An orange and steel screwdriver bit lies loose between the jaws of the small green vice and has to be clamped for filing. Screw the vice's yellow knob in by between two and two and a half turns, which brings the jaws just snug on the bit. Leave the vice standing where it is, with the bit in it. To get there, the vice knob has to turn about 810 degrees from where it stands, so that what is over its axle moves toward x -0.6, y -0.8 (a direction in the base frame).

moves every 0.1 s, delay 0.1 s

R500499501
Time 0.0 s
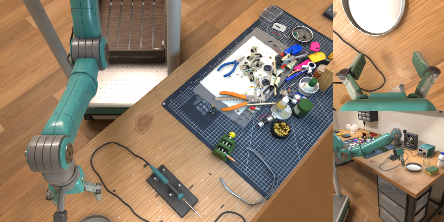C563 R440697285500598478401497488096

R501498502500498501500
R504497503499495502500
R508495505498489503500
R512493507497483506500
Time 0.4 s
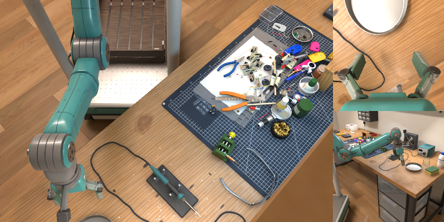C563 R441697286499597477402495482096

R518490510497476509500
R524489513496468512500
R529488516496461515500
R534487519496456519500
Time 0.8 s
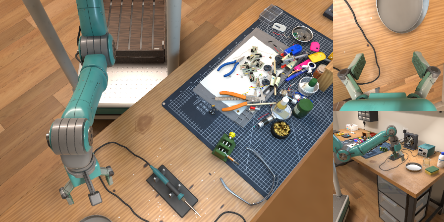C563 R450693290496595470419479445096

R538487520497453522500
R538488521498452523460
R538488521500452524460
R538490521501453525460
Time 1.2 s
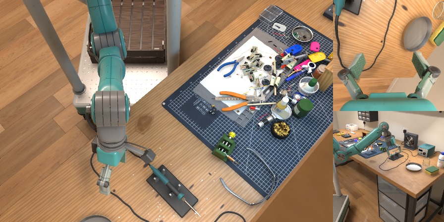C563 R466688299489591460484459410096

R539491521501454526500
R539492521502454527500
R538492521503454528460
R538493521504455529460
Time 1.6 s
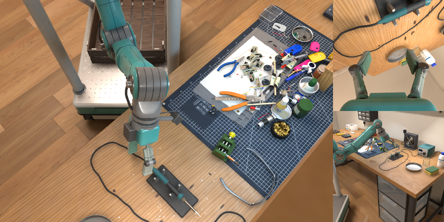C563 R483684309484586452560470426065

R539493521505456530468
R539495521506457531500
R539496522507457532500
R539496522508457532500
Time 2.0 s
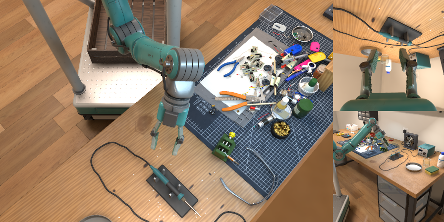C563 R500682318479581445597512481038

R539496522509458533500
R538497521509458533500
R539498521510459533500
R539499521510459534500
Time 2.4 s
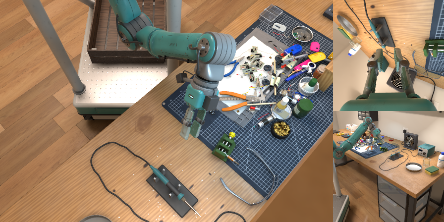C563 R517681327476577440572556542024

R539500522511459535500
R539500522512460535500
R539501522513461535500
R538503522513461535500
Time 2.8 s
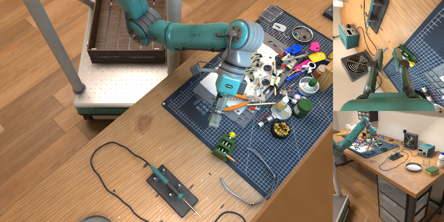C563 R534681337473573437500566576024

R535503520513463532500
R531503518512468529500
R525503515510474524500
R520503512508479519500
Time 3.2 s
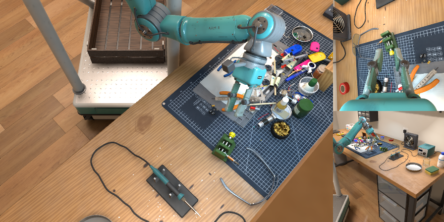C563 R549683345472571435436536568024

R514502508506484513500
R509501505504490508500
R504500503502495504500
R501499502
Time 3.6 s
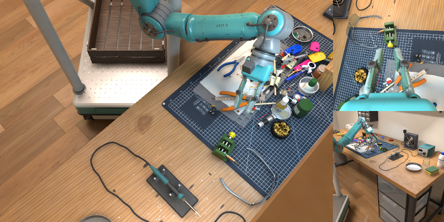C563 R555685348472571435418518555024

hold
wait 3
R499498501
R498497501
hold
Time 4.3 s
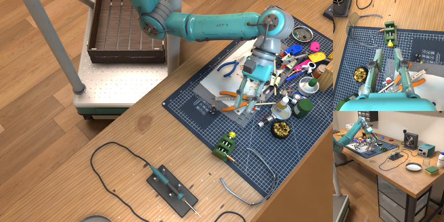C563 R555685349472571435418517554024

hold
R500499500501500501500
R501505496503500505500
R503512491506501510500
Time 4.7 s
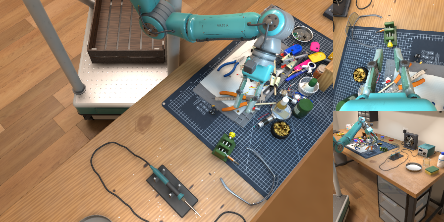C563 R555685348471571436417515554024

R503517489509501513500
R502518489510501513500
R500518489510501513500
R498518489510501514500
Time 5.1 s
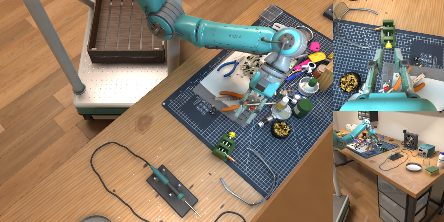C563 R556693343456572446418492556024

R496518490510500514500
R495516492509500513500
R494514493509500511500
R493511493508500510500
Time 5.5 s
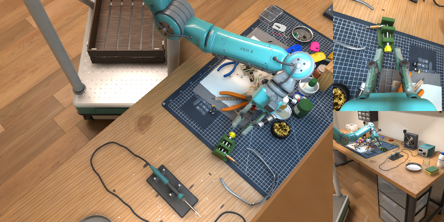C563 R555701339441567456422467554024

R492509494507500509500
R493507496506500507500
R495504497504500505500
R496502499502500503500
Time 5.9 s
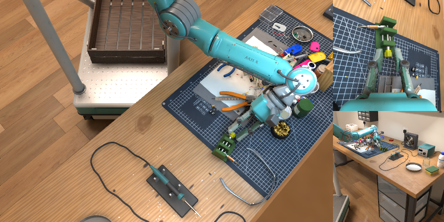C563 R552706336432563462428452550024

R498500500501500501500
hold
hold
R499498501
hold
